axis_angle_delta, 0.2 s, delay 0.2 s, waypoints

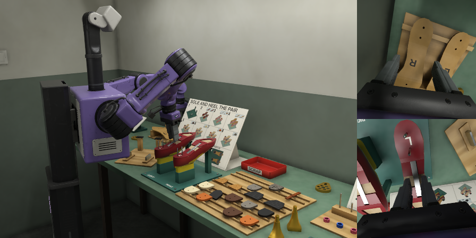R 383 21 164, 16 5 -99, -26 97 0, 22. L 621 514 87, 0 0 -100, -93 -37 0, 68. Base. Camera -201 -1443 621, 37 90 -23, 92 -39 -3

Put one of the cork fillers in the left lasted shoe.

right position: 3.0 -7.8 3.9; rotation: -0.03 0.06 1.00 0.4; gripper: 6.3
left position: 0.0 0.0 0.0; rotation: 0.48 -0.17 -0.86 0.9
base: 0.0 0.0 0.0
